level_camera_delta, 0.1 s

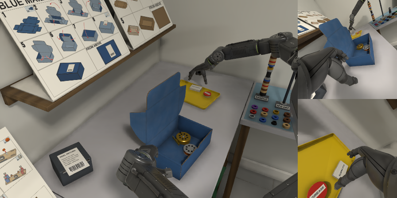R 282 672 1243, 0 100 -1, -84 1 54, 81, tips 13 -10 103, 21 89 104, 6 90 105, -8 34 55, -18 33 50. L 19 596 540, 19 95 24, -7 26 -96, 60, tips 13 -3 104, 18 -75 105, 3 -76 105, -11 -77 102, -23 -78 91. Base. Camera 1507, 0 54 84, 100 0 0

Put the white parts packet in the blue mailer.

R502520517501503500500t500500500i500500500m500500500r500500499l500500500 L500500500500500500499t500500500i500500500m500499500r500500500l500499500 B500500500
